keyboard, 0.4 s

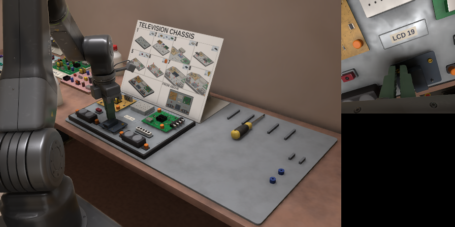R -231 604 1050, 0 100 0, 54 0 -84, 6. Base. Camera 1355, -4 50 86, 100 7 0

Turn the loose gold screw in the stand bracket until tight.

> e51 x6
